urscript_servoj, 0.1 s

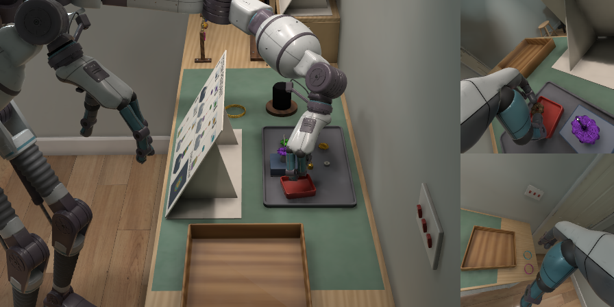R joints 104 58 -46 108 -113 97 -141, 730 -329 419, 0 0 -100, 100 0 0, 119, tips 21 -14 152, 30 130 154, 6 130 155. L joints 106 37 -92 63 122 -62 -69, 864 199 55, 0 0 -100, -12 99 0, 14, tips 24 -33 134, 26 -80 136, 9 -56 79. Torso joints 449. Base. Camera 1518 -1173 1150, -44 70 -56, 85 52 -2
servoj([1.8097, 1.0054, -0.8030, 1.8839, -1.9772, 1.6875, -2.4607]) # right
rq_move(0) # right
set_thumb([0.021, -0.014, 0.152]) # right
set_index([0.030, 0.130, 0.154]) # right
set_middle([0.006, 0.130, 0.155]) # right
servoj([1.8579, 0.6536, -1.6066, 1.0981, 2.1251, -1.0811, -1.2089]) # left
rq_move(224) # left
set_thumb([0.024, -0.033, 0.134]) # left
set_index([0.026, -0.080, 0.136]) # left
set_middle([0.009, -0.056, 0.079]) # left
set_torso([0.449])
set_base([0.000, 0.000, 0.0000])

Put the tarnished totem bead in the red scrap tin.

servoj([1.8077, 1.0065, -0.8026, 1.8857, -1.9763, 1.6862, -2.4592]) # right
servoj([1.8332, 0.6149, -1.5966, 1.0295, 2.1409, -1.1353, -1.3233]) # left
rq_move(255) # left
set_thumb([0.024, -0.037, 0.131]) # left
set_index([0.027, -0.073, 0.132]) # left
set_base([0.000, 0.000, -0.0002])
